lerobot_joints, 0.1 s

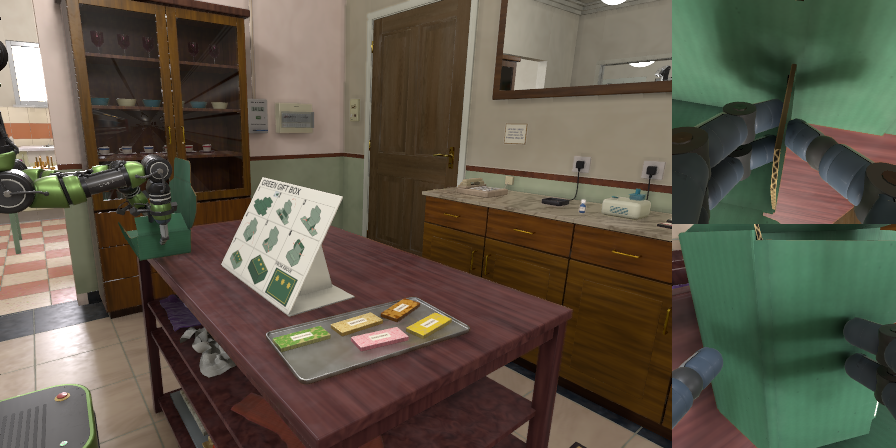R joints -1 3 100 5 -99 -91, 489 -106 94, 2 71 -70, -7 70 71, 71, tips 0 -45 146, 12 42 146, -12 44 146. L joints -21 -3 98 -41 -85 -57, 527 132 52, 49 -12 -87, 2 99 -12, 0, tips 0 7 144, 12 -7 147, -12 -7 146. Torso joints 694. Base. Camera 253 -1503 431, 54 81 -24, 84 -55 1
{"right_j1.pos": -0.8, "right_j2.pos": 2.9, "right_j3.pos": 99.6, "right_j4.pos": 5.4, "right_j5.pos": -98.9, "right_j6.pos": -90.6, "right_grip.pos": 57, "right_thumb_x.pos": 0.0, "right_thumb_y.pos": -45.4, "right_thumb_z.pos": 145.6, "right_index_x.pos": 11.5, "right_index_y.pos": 42.4, "right_index_z.pos": 146.4, "right_middle_x.pos": -11.5, "right_middle_y.pos": 43.7, "right_middle_z.pos": 146.2, "left_j1.pos": -21.4, "left_j2.pos": -3.2, "left_j3.pos": 98.5, "left_j4.pos": -41.0, "left_j5.pos": -84.8, "left_j6.pos": -57.4, "left_grip.pos": 0, "left_thumb_x.pos": 0.0, "left_thumb_y.pos": 7.3, "left_thumb_z.pos": 144.5, "left_index_x.pos": 11.5, "left_index_y.pos": -6.8, "left_index_z.pos": 147.0, "left_middle_x.pos": -11.5, "left_middle_y.pos": -7.4, "left_middle_z.pos": 145.7, "t1.pos": 693.8, "forward.pos": 0.0, "left.pos": 0.0, "turn_left.pos": 0.0}

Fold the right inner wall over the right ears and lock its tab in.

{"right_j1.pos": -2.1, "right_j2.pos": 2.9, "right_j3.pos": 98.7, "right_j4.pos": 5.3, "right_j5.pos": -97.8, "right_j6.pos": -89.3, "right_grip.pos": 57, "right_thumb_x.pos": 0.0, "right_thumb_y.pos": -45.2, "right_thumb_z.pos": 145.6, "right_index_x.pos": 11.5, "right_index_y.pos": 45.4, "right_index_z.pos": 146.4, "right_middle_x.pos": -11.5, "right_middle_y.pos": 43.8, "right_middle_z.pos": 146.1, "left_j1.pos": -21.2, "left_j2.pos": -2.6, "left_j3.pos": 97.1, "left_j4.pos": -40.6, "left_j5.pos": -84.8, "left_j6.pos": -57.7, "left_grip.pos": 0, "left_thumb_x.pos": 0.0, "left_thumb_y.pos": -2.0, "left_thumb_z.pos": 141.2, "left_index_x.pos": 11.5, "left_index_y.pos": 10.8, "left_index_z.pos": 137.2, "left_middle_x.pos": -11.5, "left_middle_y.pos": 3.3, "left_middle_z.pos": 142.1, "t1.pos": 693.4, "forward.pos": 0.0, "left.pos": 0.0, "turn_left.pos": 0.0}
